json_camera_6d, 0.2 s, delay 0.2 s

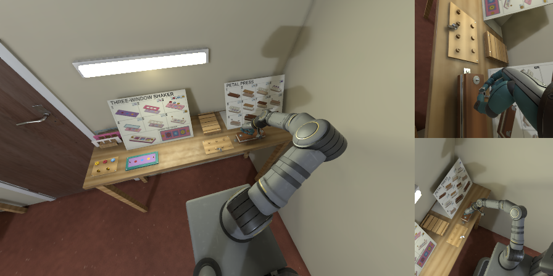R 245 -28 852, 27 50 82, -81 -35 48, 3, tips 15 27 91, 16 48 92, 5 37 55. Base. Camera 1543, 0 -62 -79
{"arm": {"position": [0.245, -0.028, 0.852], "rotation": [-0.528, 0.792, -0.308, -0.806, -0.352, 0.476], "gripper": 0.003, "thumb": [0.015, 0.027, 0.091], "index": [0.016, 0.048, 0.092], "middle": [0.005, 0.037, 0.055]}, "base": [0.000, 0.000, 0.000]}

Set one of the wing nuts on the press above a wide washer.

{"arm": {"position": [0.290, -0.042, 0.862], "rotation": [-0.759, 0.640, -0.118, -0.575, -0.575, 0.582], "gripper": 0.000, "thumb": [0.015, 0.031, 0.089], "index": [0.016, 0.044, 0.090], "middle": [0.005, 0.038, 0.056]}, "base": [0.000, 0.000, 0.000]}
